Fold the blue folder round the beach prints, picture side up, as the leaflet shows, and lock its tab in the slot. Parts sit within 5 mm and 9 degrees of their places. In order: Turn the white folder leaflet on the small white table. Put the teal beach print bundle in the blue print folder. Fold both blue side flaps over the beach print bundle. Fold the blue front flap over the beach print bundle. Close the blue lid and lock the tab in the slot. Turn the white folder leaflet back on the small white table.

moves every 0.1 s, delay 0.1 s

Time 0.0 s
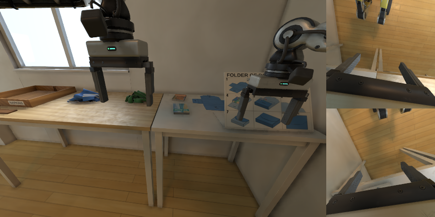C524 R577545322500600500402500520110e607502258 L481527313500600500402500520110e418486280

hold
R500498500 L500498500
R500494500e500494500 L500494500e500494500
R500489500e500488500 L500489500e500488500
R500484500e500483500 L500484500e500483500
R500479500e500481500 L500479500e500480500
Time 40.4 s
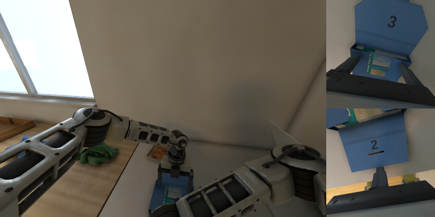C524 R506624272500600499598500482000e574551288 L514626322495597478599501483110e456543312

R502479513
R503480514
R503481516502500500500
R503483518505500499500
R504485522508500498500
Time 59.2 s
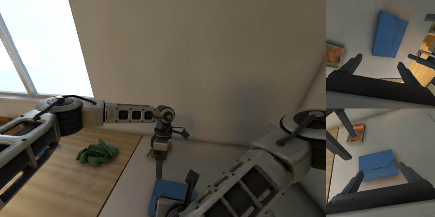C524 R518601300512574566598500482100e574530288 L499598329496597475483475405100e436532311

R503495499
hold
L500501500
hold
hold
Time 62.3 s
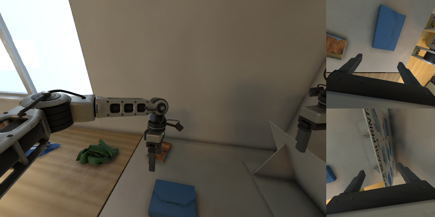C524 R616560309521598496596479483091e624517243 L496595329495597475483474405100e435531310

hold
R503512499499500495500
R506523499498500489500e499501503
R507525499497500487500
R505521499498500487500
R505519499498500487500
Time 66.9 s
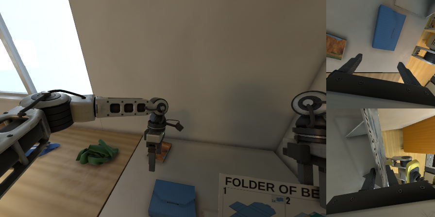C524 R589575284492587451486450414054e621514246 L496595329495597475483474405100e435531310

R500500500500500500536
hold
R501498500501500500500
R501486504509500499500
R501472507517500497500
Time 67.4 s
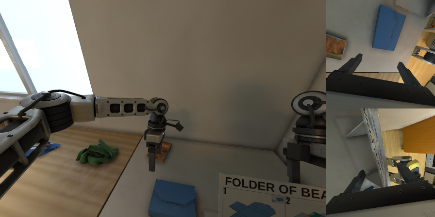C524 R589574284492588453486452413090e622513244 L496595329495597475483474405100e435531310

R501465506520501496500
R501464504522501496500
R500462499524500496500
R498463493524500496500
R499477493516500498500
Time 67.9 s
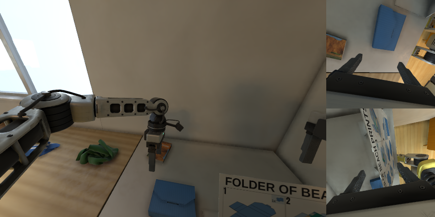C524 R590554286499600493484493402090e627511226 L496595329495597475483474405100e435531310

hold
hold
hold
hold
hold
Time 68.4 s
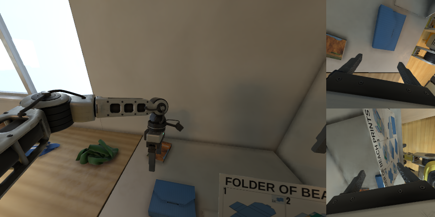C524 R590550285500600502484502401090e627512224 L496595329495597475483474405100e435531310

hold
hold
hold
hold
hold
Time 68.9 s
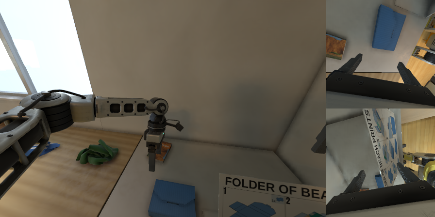C524 R590551285500600502484502401090e627512224 L496595329495597475483474405100e435531310

hold
hold
hold
hold
hold
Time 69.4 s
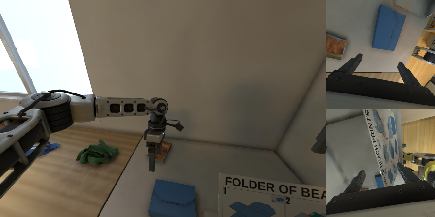C524 R590551285500600502484502401090e627512224 L496595329495597475483474405100e435531310

done
